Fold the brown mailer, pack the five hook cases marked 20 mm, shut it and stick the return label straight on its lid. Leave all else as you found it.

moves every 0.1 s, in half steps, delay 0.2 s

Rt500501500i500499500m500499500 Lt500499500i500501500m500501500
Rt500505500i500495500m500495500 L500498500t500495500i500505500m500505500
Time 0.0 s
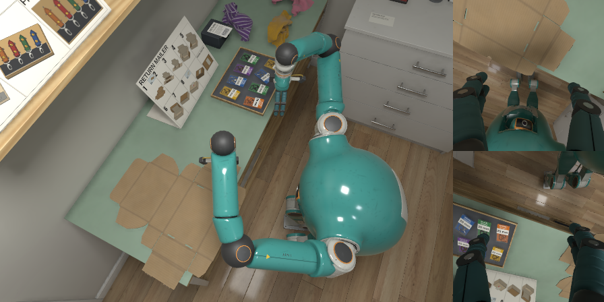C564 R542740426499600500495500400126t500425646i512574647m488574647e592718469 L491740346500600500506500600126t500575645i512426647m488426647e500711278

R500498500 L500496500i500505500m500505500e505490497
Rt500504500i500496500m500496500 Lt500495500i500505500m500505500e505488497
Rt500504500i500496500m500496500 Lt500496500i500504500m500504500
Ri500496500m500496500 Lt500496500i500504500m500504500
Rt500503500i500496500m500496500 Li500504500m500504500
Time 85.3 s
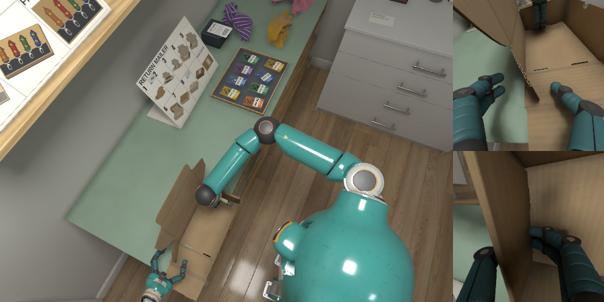C564 R479790344510595530458532415004t500487644i512508642m488508642e525711372 L438787280530550581583529452070t500543645i512455647m488456646e480755186

L522510502497500536500t500497500i500502500m500503500
L528512505497500536500t500489499i500507499m500509499
L528512512494502538500t500487498i500512498m500512498
L528512518492504537500t500483495i500518496m500518496
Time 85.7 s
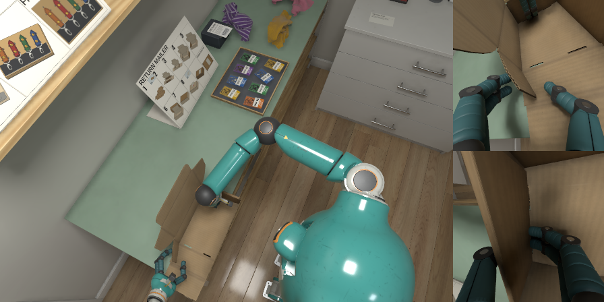C564 R479790344510595530458532415004t500486644i512507642m488508642e525711372 L442787280517558579572548449048t500531644i512466647m488465647e484755178

L527506522493506535500t500483495i500521495m500518496
L529498530496510532500t500484495i500522496m500514497
R500518500500500500500 L529492541497512528500
L530490551495514528500
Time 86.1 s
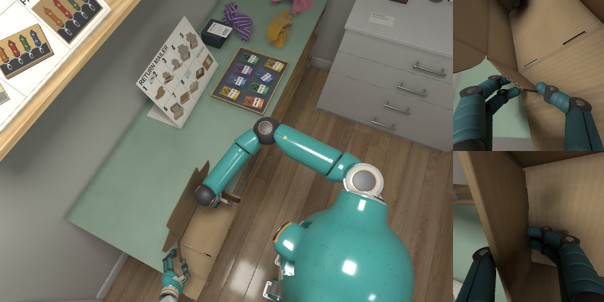C564 R479791344511595531458532415004t500484644i512505641m488506641e525711372 L445789281503564576559561447026t500519642i512469645m488482643e486754174

L533492564495514528500
L544496592497506526500t500484495i500522496m500503500
L529498594499490527500t500488496i500515496m500505499
L520496596507488522500i500513496m500507498
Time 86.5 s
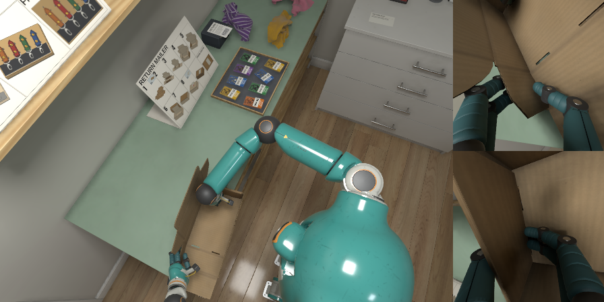C564 R479791345511595531458532415005t500481645i512502641m488505641e526711373 L449787290492567574542569441007t500510639i512483644m488490642e484755180

R492514481 L513496599512490518500m500508498
Rt500527488i500501500m500498500 L521498584512498511500t500487496
R499502504500500500500m500499500 L499502504500500500500i500513496
L501502498500500500500
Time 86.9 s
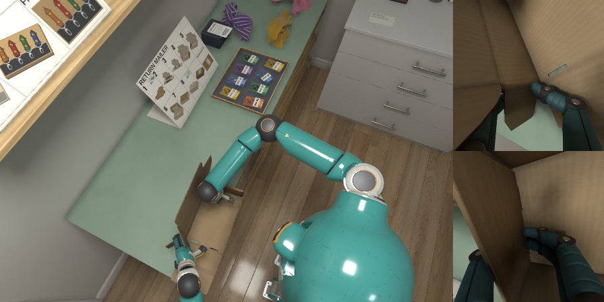C564 R481791349511594531456533416006t500477646i512500640m488501640e528711375 L446787301474566571540574446010t500513640i512484644m488488643e483761189

Rt500525489m500497499 Lt500486495i500515495m500508497
Rt500521490i500496498m500493497 Li500517494
R497506495501500498500
Lt500487495i500516494m500507498
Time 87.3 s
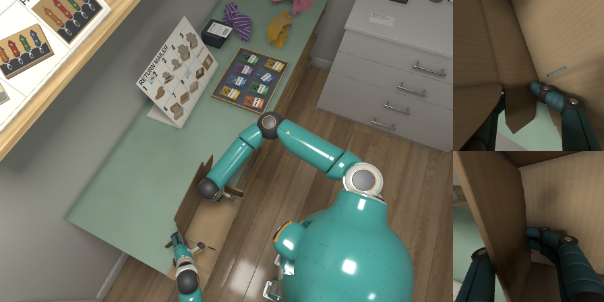C564 R481791350511595531456532416004t500483645i512504641m488505641e528710376 L445787300475567569541572445007t500511641i512483645m488490643e482760189

R497510495 L503502505t500494498i500508498m500503499
R497514495 L503500503t500501500i500499500m500499500
R497520495 L497496497t500502500i500498500m500498500
R499524496 L491492485t500503500i500497500m500497500
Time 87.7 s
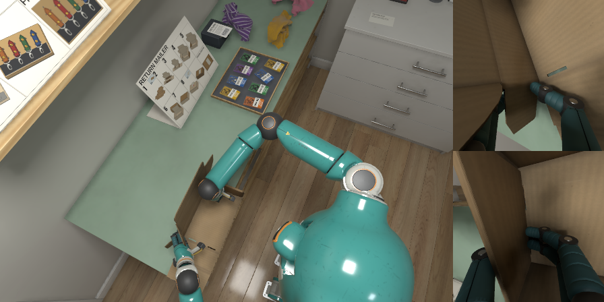C564 R481791350511594531456533416004t500483645i512503640m488504641e528710376 L445787300474567570541573445008t500511642i512483646m488490643e482760189

R499524496t500524489i500499501m500496500 L486490476t500503500i500497500m500496500
L482492473t500509501i500493500m500489501
L478494467505506495500t500511503i500492501m500488503
L470498455512516487500t500510503i500492501m500489503
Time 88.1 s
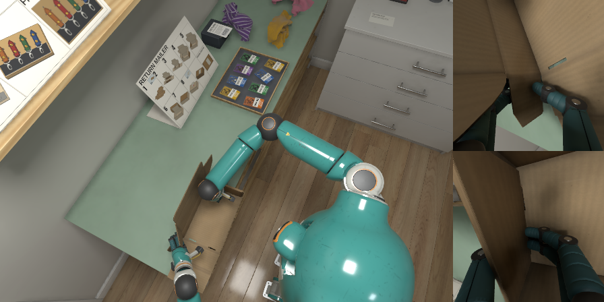C564 R481791349511594531456533416004t500482645i512502640m488504640e528711375 L443785296474566571540574446016t500516642i512479646m488486643e483758185

L459498442515520481500t500507502i500496500m500493502e503468457
L449496435516520479500t500502501i500501500m500498501e503480472
L447494441514520479500t500499500m500501500
L448494453511518480500t500494499i500505499m500505499
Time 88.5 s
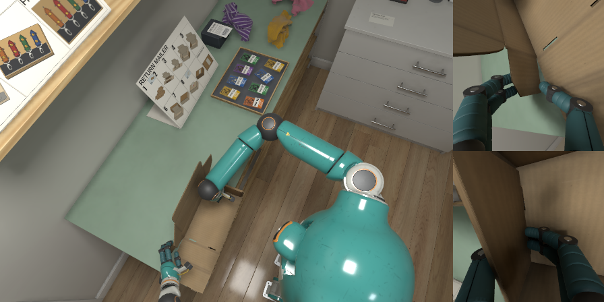C564 R481791349511594531456533416004t500482645i512502640m488504640e528711375 L437784285489562578542574447037t500527645i512471646m488474646e483752177

L453494473508514486500t500489497i500509498m500509498
L465498493504508493500t500497501i500505501m500504501
L472502503501504496500t500499501i500508501m500502501
L478504507501504496500t500499502i500503501m500502501
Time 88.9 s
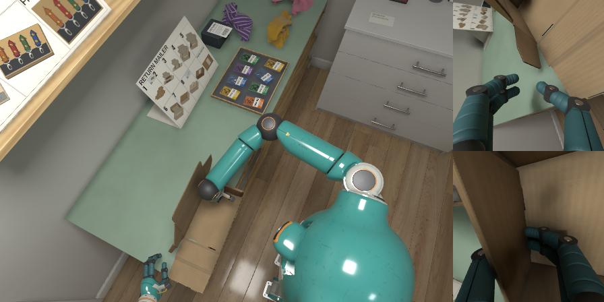C564 R481791349511594531456533416004t500482645i512502640m488504640e528711375 L427782277506556583545573448023t500519643i512478645m488480645e481751179

L483502510t500497501i500505500m500504500
L488504513501502496500t500496500i500505500m500504500
L491504512t500495500i500505500m500504500
Lt500495500i500505500m500504500
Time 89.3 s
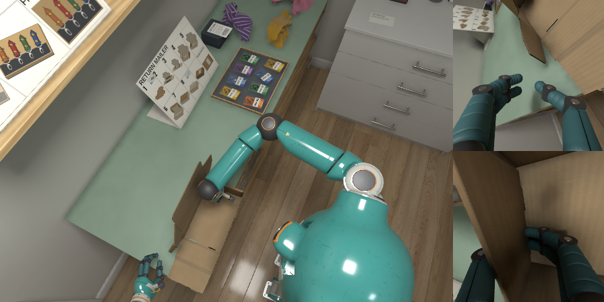C564 R481791349511594531456533416004t500482645i512502640m488504640e528711375 L423783279510555583545572447017t500518645i512484647m488483646e478751186

Lt500495500i500505500m500504500
L498500501t500495500i500505500m500504500
Lt500495500i500505500m500504500
L498502501500502500500t500495500i500505500m500504500
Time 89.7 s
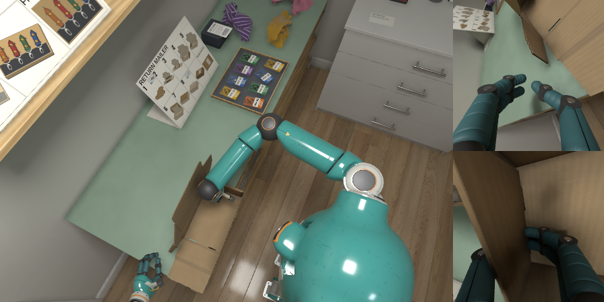C564 R481791349511594531456533416004t500482645i512502640m488504640e528711375 L423783280510555583546572447006t500512645i512490647m488488646e477751186

L498504506t500495500i500505500m500505500
L504510530m500505500
L511518553502498499500m500505500
L520518549502496499500t500495498i500505498m500503499
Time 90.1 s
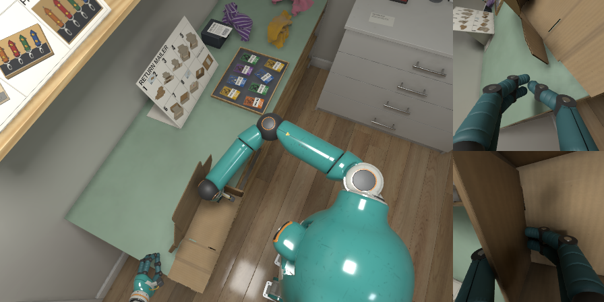C564 R481791349511594531456533416004t500482645i512502640m488504640e528711375 L423783281510555583545572447000t500506645i512495647m488492647e477751187

L532518529500496500500t500489495i500509496m500507497
L550516505497496503500t500485492i500512494m500510495
L568512493495494505500t500484491i500513493m500512494
L584508493489494510500t500486492i500512494m500510495e527488435
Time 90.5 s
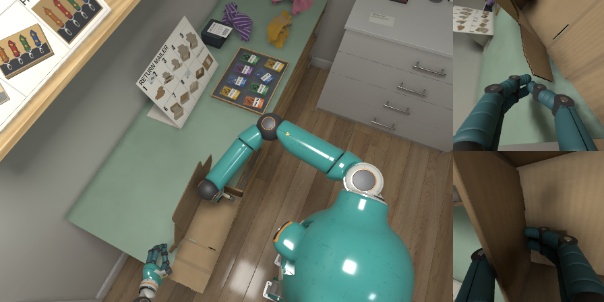C564 R481791349511594531456533416004t500482645i512502640m488504640e528711375 L432787289508555583546572448000t500503644i512497646m488496646e480755187

L592504505484492514500t500485491i500513493m500511494e518478447
L587504525483490516500t500484491i500514493m500511494e509488475
L578504549485486519500t500486492i500513494m500510495e503514511
L553502572492484521500t500484490i500514492m500512494e502544548
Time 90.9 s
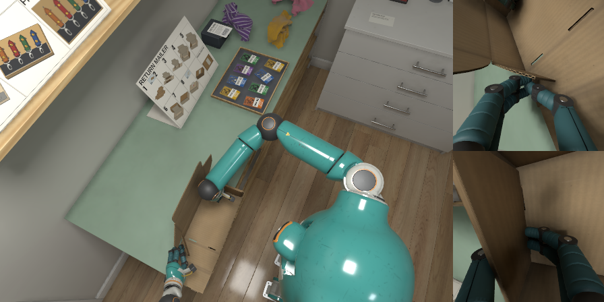C564 R481791349511594531456533416004t500482645i512502640m488504640e528711375 L450788290496563577542571444000t500501644i512498646m488497645e484753177

L525498585501482521500t500485491i500513493m500511494
L499500582504482518500
L482500570506482516500t500484490i500514493m500512494
L483502541503488511500t500483490
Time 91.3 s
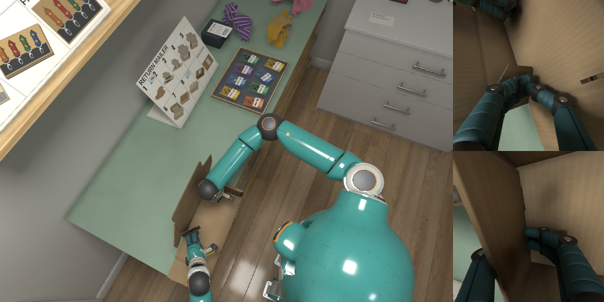C564 R481791349511594531456533416004t500482645i512502640m488504640e528711375 L458788304479563575538575447000t500501643i512498646m488497645e485761186

L491502512501496504500
Lt500484491
Lt500485491i500513493m500510495
hold
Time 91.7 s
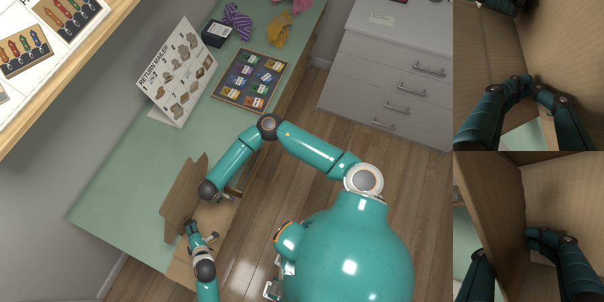C564 R481791349511594531456533416003t500482645i512502640m488504640e528711375 L456787311470560574537579451000t500501643i512498646m488498645e486767195

hold
Lm500511495
hold
hold
Lt500485492m500510495
Lt500486492
Li500512494m500509495
Lt500487492
Lt500486492
hold
Lt500485491i500513493m500510495
hold
hold
hold
hold
Lt500485491
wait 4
L502482484496512493500
L509460465491524487500
L507444458492526492500
L502440459492526498500
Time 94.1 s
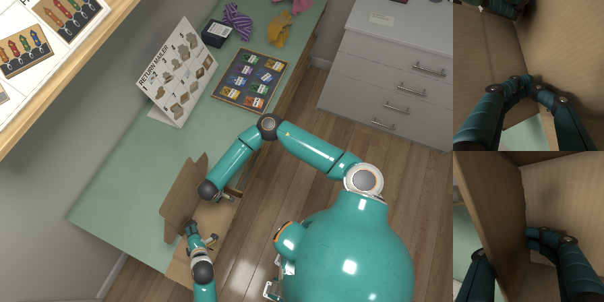C564 R481791349511594531456533416003t500482645i512502640m488504640e528711375 L457783307479563575536576446000t500501644i512498646m488497645e482761191

L501434459497524505500
L497428458498520514500
L487430455499518520500
L474434456498516522500
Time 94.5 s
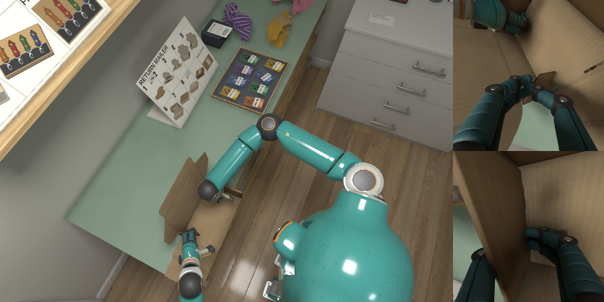C564 R481791349511594531456533416003t500482645i512502640m488504640e528711375 L457769298488565575522576438000t500501644i512498646m488497645e477747182

L462446465498514522500
L452458477499512520500
L451474491500506516500
L451486504501502513500
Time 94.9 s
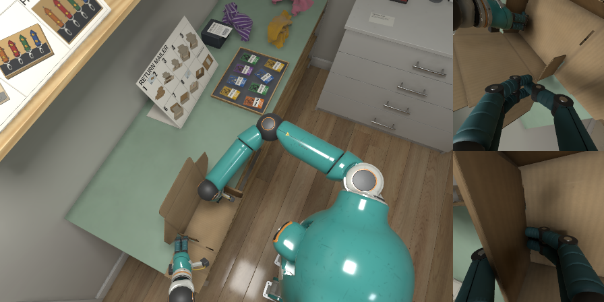C564 R481791349511594531456532416003t500482645i512502640m488504640e528711375 L450756290486563576502577436000t500501644i512498646m488497645e476736175

L452494516501500511500
L455496523501498511500
L471500517
L493502502499502502500
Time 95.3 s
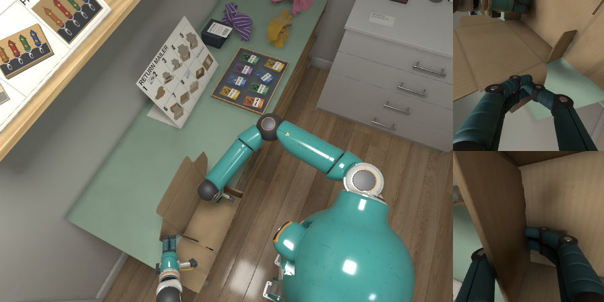C564 R481791349511594531456533416003t500482645i512502640m488504640e528711375 L440754293480561577495577437000t500501644i512498646m488497645e474736179

L520510472494514498500
L539518444491526496500
L544524433489532493500
L543532433489532493500
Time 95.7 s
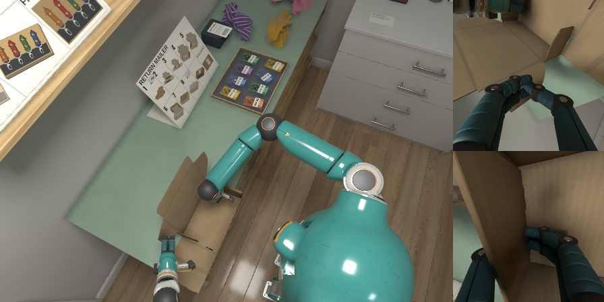C564 R481791349511594531456532416003t500482645i512502640m488504640e528711375 L444755287488564576489575435000t500501643i512498646m488497645e476734174

L536544433490532491500
L532556432490532491500
L535560439492528492500
L539564444491524494500
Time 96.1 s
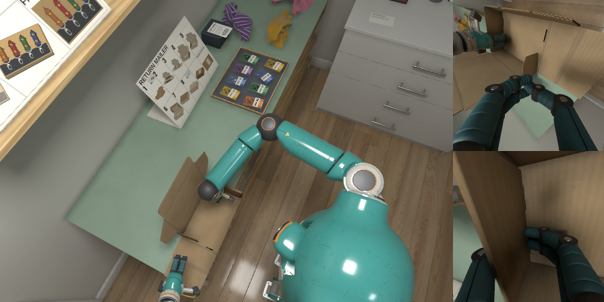C564 R481791349511594531456532416003t500482645i512502640m488504640e528711375 L453764272509569571477571434000t500501643i512498646m488497645e482732164

L546564450491522496500
L553564456491520496500
L556560469493514496500
L558552484495510497500
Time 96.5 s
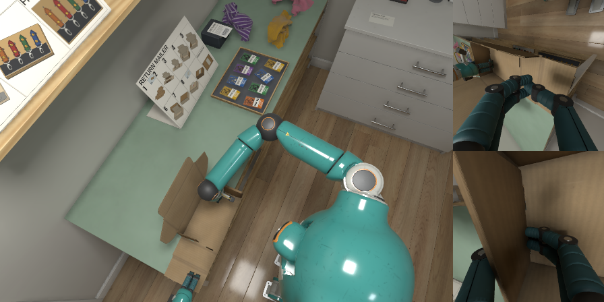C564 R481791349511594531456532416003t500482645i512502640m488504640e528711375 L463776261522572566469569434000t500501643i512498646m488497645e487734160

L559544495
L556536498498502499500
L533520498
L510506501
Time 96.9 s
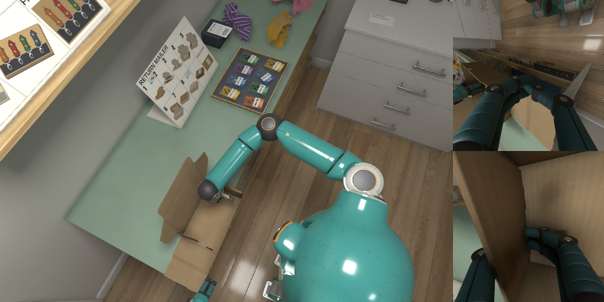C564 R481791349511594531456532416003t500482645i512502640m488504640e528711375 L476787258527574562467568434000t500501643i512498646m488497645e493736156

hold
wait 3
L496502501
L496504501
hold
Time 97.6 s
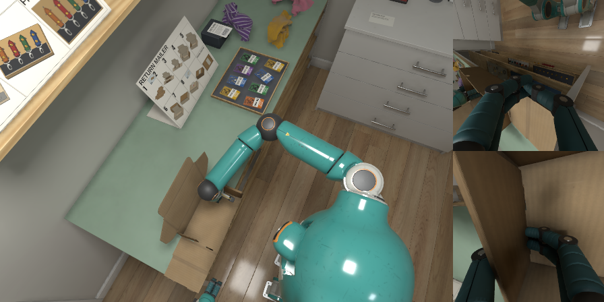C564 R481791349511594531456532416003t500482645i512502640m488504640e528711375 L479788258527574562466567434000t500501643i512498646m488497645e494736154

hold
hold
L500500506
L515500531
L523500556
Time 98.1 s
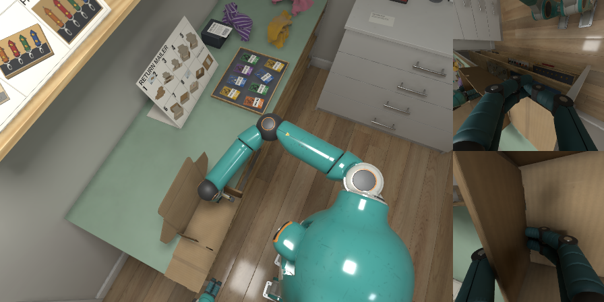C564 R481791349511594531456532416003t500482645i512502640m488504640e528711375 L479789258527574562466567434000t500501643i512498646m488497645e494737155

L485500558
L439498550
L426498555
L437500566
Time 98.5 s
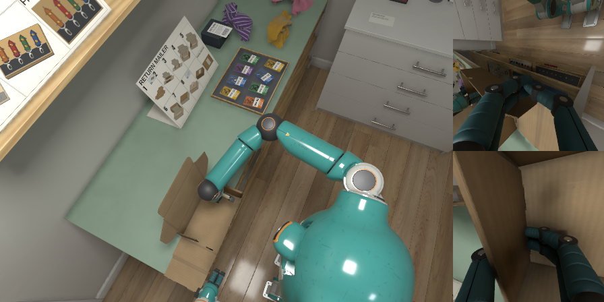C564 R481791349510594531456532416003t500482645i512502640m488504640e528711375 L478788268527574561466567434000t500501643i512498646m488497645e488743164

L465500580
L493500589
L521500584
L543500571
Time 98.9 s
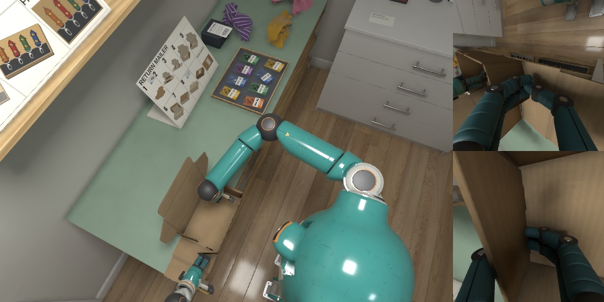C564 R481791349511594531456533416003t500482645i512502640m488503640e528711375 L468788283528574561466567434000t500501643i512498646m488497645e479749180

L556502548500498500500
L549496525502498501500
L505472503503494505500
L464444488506490508500e489464479
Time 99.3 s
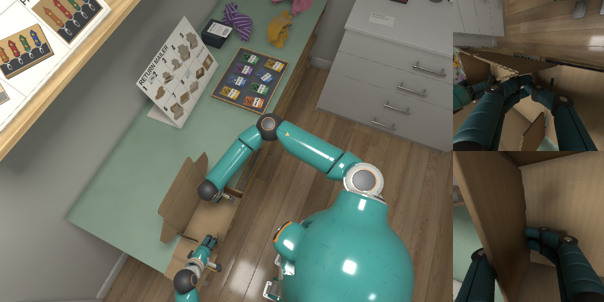C564 R481791349511594531456532416003t500482645i512502640m488503640e528711375 L478787297527574561466567434000t500501643i512498646m488497645e477752188

L448422476513490507500e494456461
L451420464517490505500
L459444450525488500500t500491495i500508496m500506497
L467474437528488497500t500503499i500497499m500497500
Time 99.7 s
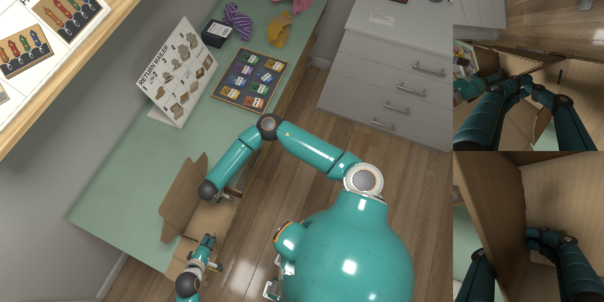C564 R481791349510594531456532416003t500482645i512502640m488504640e528711375 L471774293519571568467570436000t500501643i512498646m488497645e477744180

L472500424532488496500t500511502i500491501m500491502
L475516413535488493500t500508502i500494501m500495502
L479528406536490491500t500512502i500490501m500490501
L484534403536490491500
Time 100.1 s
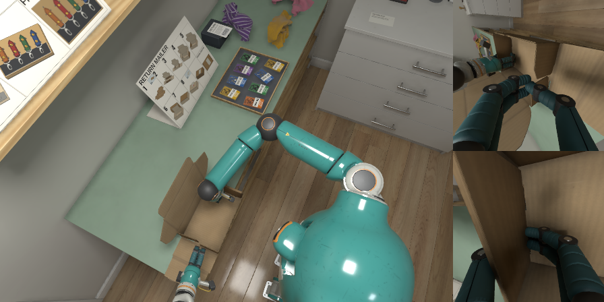C564 R481791349510594531456532416003t500482645i512502640m488504640e528711375 L464769279513554583474583450000t500507644i512493646m488492646e492746161

L486540403532492488500
L488546404531494485500i500497500
L488558410531496485500
L490570419529496485500
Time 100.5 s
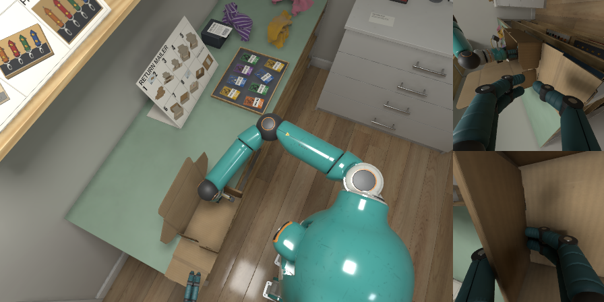C564 R481791349510594531456532416003t500482645i512502640m488504640e528711375 L461775258510530595485595472014t500516645i512486646m488485646e514758154

L491580442529498485500
L489586470526500486500
L481594503523500492500e476552568
L475594522518502494500
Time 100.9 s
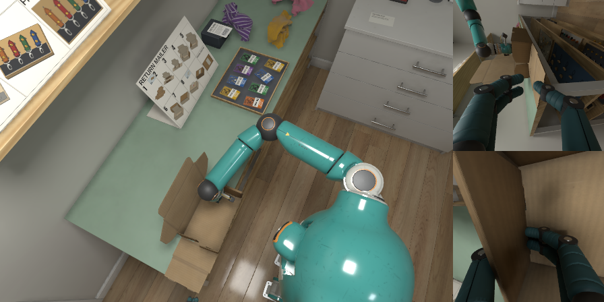C564 R481791349510594531456532416003t500482645i512502640m488504640e528711375 L459790242509507599496600494015t500517645i512484646m488484646e522770162

L484560521509502498500
L494522509
L498504501498500499500
hold
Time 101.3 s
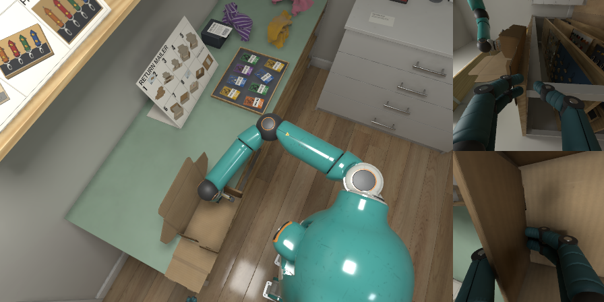C564 R481791349511594531456532416003t500482645i512502640m488503640e528711375 L456804245510495599499600505015t500517645i512484646m488484646e516776173

L500502506501500498500
L510502534505500497500
L518500558507500496500
L515484552
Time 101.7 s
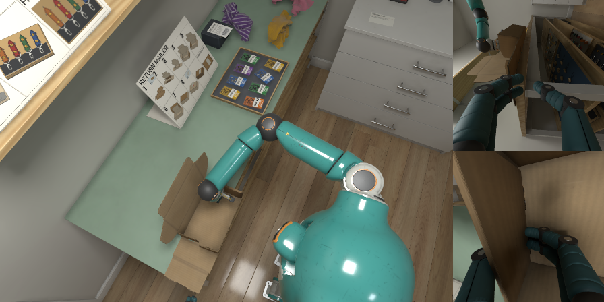C564 R481791349511594531456532416003t500482645i512502640m488503640e528711375 L456805246510495599500600505015t500517645i512484646m488484646e517777174

L509468529500500500500t500503500i500497500m500497500
L505450514488500505500i500496500e509478459
L502438507475500510500t500503500
L502436507469502515500i500496500
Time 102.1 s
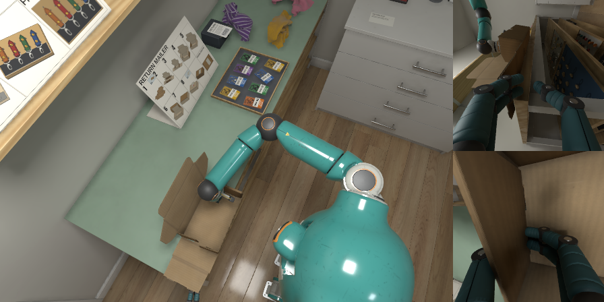C564 R481791349510594531456532416003t500482645i512502640m488503640e528711375 L459801255510492599501600508016t500517645i512484646m488484646e519779175

L501438511467504514500t500504500i500493501m500496500
L499444518467506514500t500512500i500483500m500487500
L495448526467506514500t500518500i500474500m500481500
L494452531468506512500t500515500i500474499
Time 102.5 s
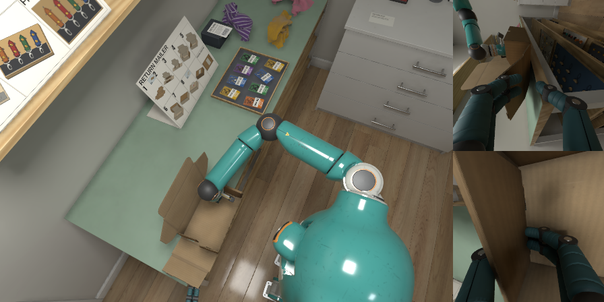C564 R481791349510594531456532416003t500482645i512502640m488503640e528711375 L460786257511518598490598483025t500522645i512480646m488480646e515765160

L490456537466508512500i500480498
L486462544466510510500
L482466545469508508500i500494499
L488480528480504505500i500498500e448458515
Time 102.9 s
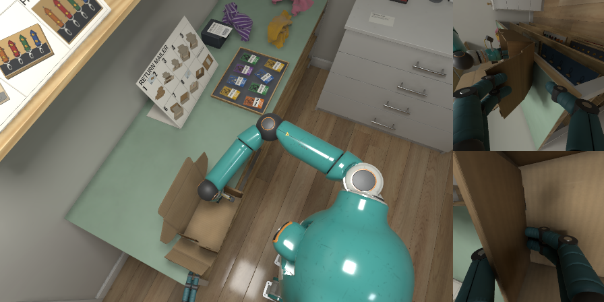C564 R481791349510594531456532416003t500482645i512502640m488503640e528711375 L459778262513540591480591463061t500538646i512456646m488463646e505755157

L496496509i500502501
L498502501i500504501
Li500506501
Li500506501
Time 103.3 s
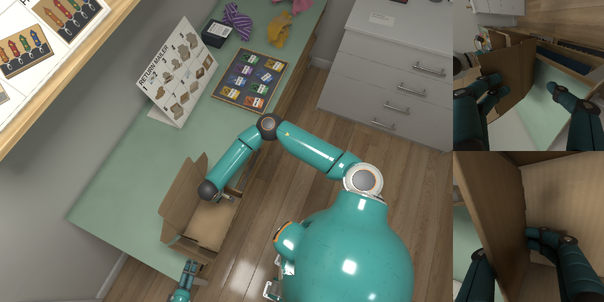C564 R481791349510594531456532416003t500482645i512502640m488503640e528711375 L457773268515554583474583451064t500539646i512452645m488462646e494746160

L497494520493502502500t500510500i500494501m500490500
L499482551482504504500i500491501
L503478569478504507500i500490501
L507486568478502507500i500493500
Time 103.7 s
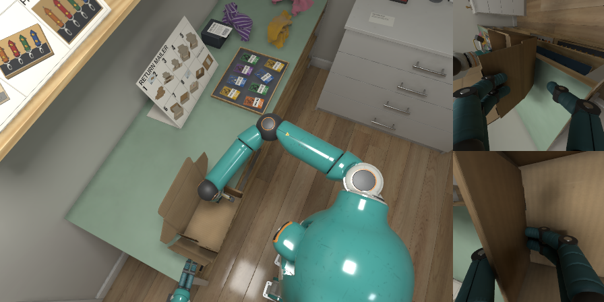C564 R481791349510594531456532416003t500482645i512502640m488503640e528711375 L457772271515557581473581448070t500544646i512455647m488458647e488744164

L516498558478502507500
L524502550478502507500t500501500
L526506544477500508500t500498500i500503500m500502500
L520512541472500511500i500504500
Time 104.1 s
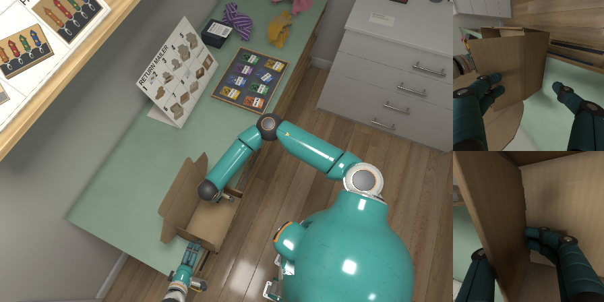C564 R481791349511594531456532416003t500482645i512502640m488503640e528711375 L460770284513570570467570436081t500549646i512449647m488453646e477740176

L515518537467500514500t500496500i500504500m500505500
L512522532465498516500i500505500
L510526525467498514500t500491500i500505500m500505500
L507528520467500514500i500505500m500505500
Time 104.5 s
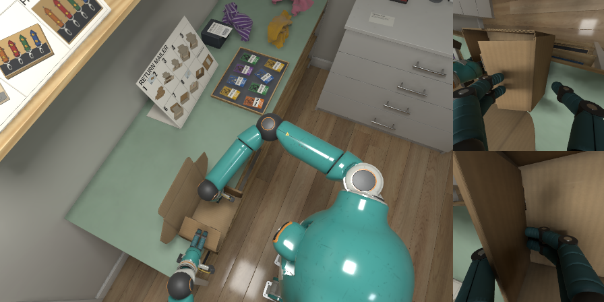C564 R481791349510594531456532416003t500482645i512502640m488503640e528711375 L465773292506584553462551423074t500546646i512454647m488456646e469737190

L504530516467500514500t500489500i500512500m500511500
L501534511467498514500t500498500i500503500m500503500
L498542506467498514500t500492499i500508500m500507500
L494544498468500512500t500497499i500504500m500503500
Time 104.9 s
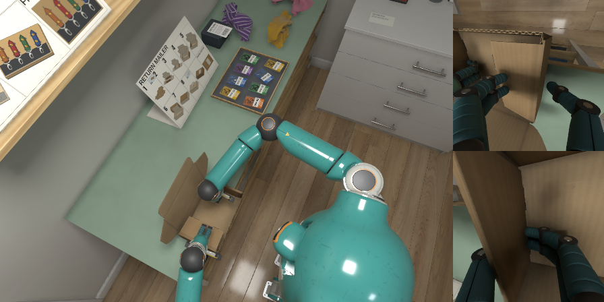C564 R481791349510594531456532416003t500482645i512502640m488503640e528711375 L466778295496595532458527413056t500536646i512462646m488464646e464736205

L493540494471500507500t500495499i500506500m500505500
L493536494479500503500t500496500i500506500m500505500
L493528494485500500500t500496500
L493518494t500496500i500505500m500505500
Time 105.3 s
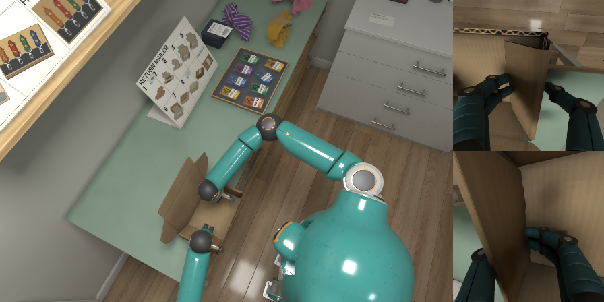C564 R481791349510595531456532416003t500482645i512502640m488503640e528711375 L466786295488598513457507410049t500532645i512465646m488467646e463736213

L495510497t500496499i500505499m500505499
Li500505499m500505499
L496504499498500499500t500497500i500505500
Lt500497500i500505500m500505500
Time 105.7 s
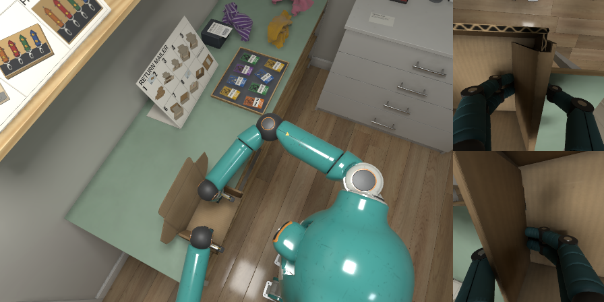C564 R481791349510595531456532416003t500482645i512502640m488503640e528711375 L465790294488599507457501410039t500527645i512469646m488471646e464736215

Lt500497500i500505500
L497504497t500497499i500506499m500505499
Lt500497499i500506499m500506499
Lt500497500i500506499
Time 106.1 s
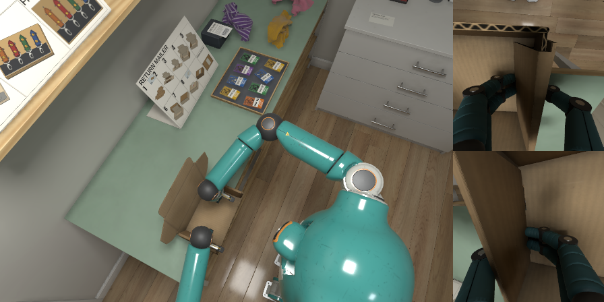C564 R481791349510595531456532416003t500482645i512502640m488503640e528711375 L465790294488599506457500410033t500523644i512472646m488474646e464736215

hold
Lt500498500i500505499m500505499
Lt500497499i500506499m500506499
Lt500496499i500507499m500507499
